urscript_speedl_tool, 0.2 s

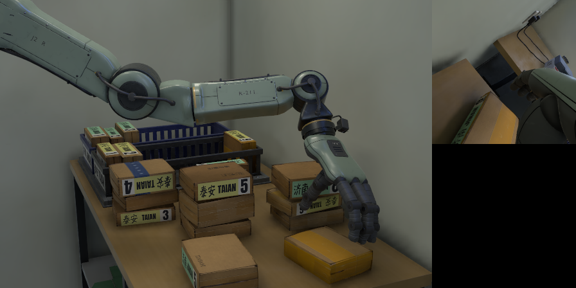R 217 448 1015, -18 98 -11, 49 -1 -87, 115, tips 20 -33 136, 27 145 136, 5 145 136, -17 146 132. Base. Camera 521, 0 27 96, 100 1 0

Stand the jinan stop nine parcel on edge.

speedl(in_tool([0.007, 0.000, 0.036, 0.00, 0.00, 0.00]), a=5)
rq_move(0)
set_thumb([0.000, 0.000, 0.000])
set_index([0.000, 0.000, 0.000])
set_middle([0.000, 0.000, 0.000])
set_ring([0.000, 0.000, 0.000])
set_base([0.000, 0.000, 0.00])
